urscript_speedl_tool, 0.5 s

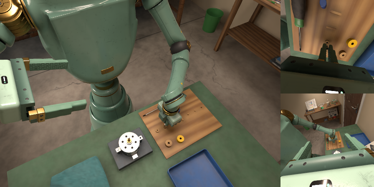R -146 285 226, 79 41 46, 49 3 -87, 110. L 128 757 365, 1 100 1, 51 0 -86, 8. Base. Camera 820, 0 82 57, 100 0 0

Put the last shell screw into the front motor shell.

speedl(in_tool([0.000, 0.000, 0.000, 0.00, 0.00, 0.00]), a=5) # right
rq_move(0) # right
speedl(in_tool([-0.143, 0.004, -0.084, -0.01, 0.00, 0.05]), a=5) # left
rq_move(255) # left
set_base([0.000, 0.000, 0.000])
